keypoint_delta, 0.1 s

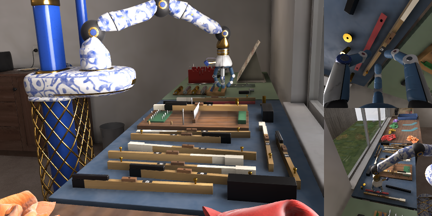R 295 281 1643, 0 100 -1, 25 1 97, 34, tips 0 -25 147, 21 12 147, -21 13 147. Base. Camera 1137, -1 23 97, 100 5 0

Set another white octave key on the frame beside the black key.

R506520517500500497503500505t500500500i500501500m500500500 B500500500
